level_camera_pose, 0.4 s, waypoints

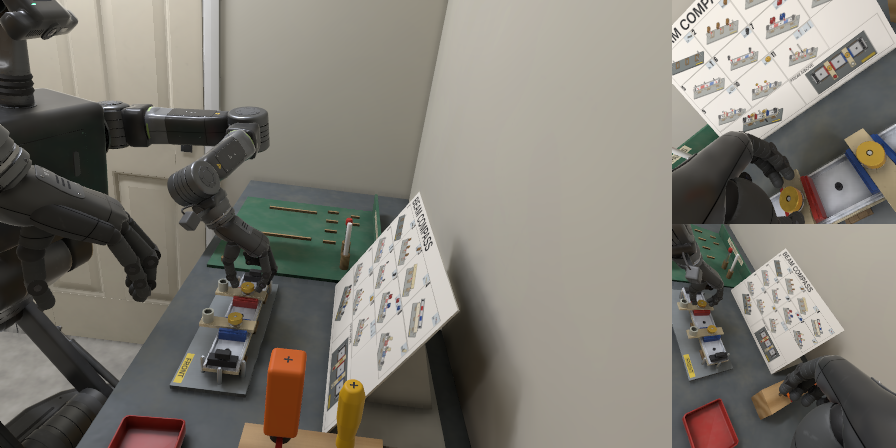R -218 282 386, 0 100 0, 84 0 54, 64, tips 14 7 124, 21 86 126, 4 87 126, -13 87 122, -27 89 109. L -120 510 761, 0 100 0, -100 0 -2, 32, tips 15 -23 124, 24 -70 125, 6 -71 125, -10 -40 66, -21 -39 60. Base. Camera 593, 5 43 90, 99 -11 0
R445570346500600500584500554064t500500500i500500500m500500500r500500500l500500500 L470627440500600500400500498032t500500500i500500500m500500500r500500500l500500500 B500500500

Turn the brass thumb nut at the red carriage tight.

R445570347500600500584500554064 L470629440500600501401500488032r500500499l499500499
